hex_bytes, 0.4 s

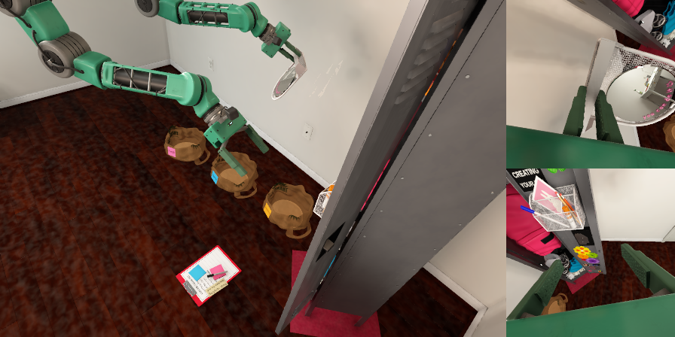R 39 543 576, 69 58 -44, -53 0 -85, 104. L 208 477 1082, 84 54 -4, -54 84 -1, 16. Base. Camera 1709, 5 71 70, 100 -7 0

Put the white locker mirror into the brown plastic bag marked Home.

800800800800800800000409AF28027B55D36A0FF7800800800
